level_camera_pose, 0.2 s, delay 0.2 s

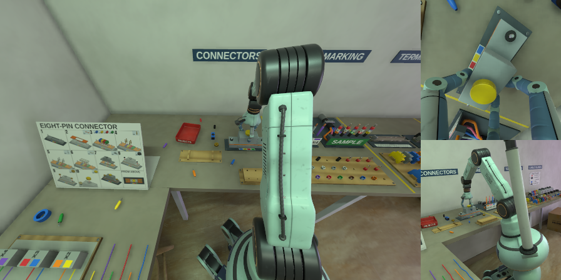R 209 532 576, 1 100 0, 2 0 100, 54, tips 0 -45 147, 20 22 144, -20 22 144. Base. Head -45 45. Camera 609, 0 71 71, 100 0 0
R552633394501600500502500600054t500500500i500500500m500500500 B500500500 E500500

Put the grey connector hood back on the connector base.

R552634394501600500502500600063t500494500i505503501m495503501
